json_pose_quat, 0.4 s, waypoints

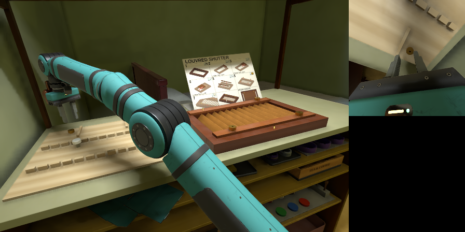R 705 753 78, 0 0 -100, -83 56 0, 35. Base. Camera -43 322 346, 93 -2 -37, -4 -100 -7
{"arm": {"position": [0.705, 0.753, 0.078], "rotation": [0.000, 0.469, -0.883, 0.002], "gripper": 0.035}, "base": [0.000, 0.000, 0.000]}

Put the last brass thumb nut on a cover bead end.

{"arm": {"position": [0.703, 0.764, 0.023], "rotation": [-0.001, 0.577, -0.817, 0.002]}}
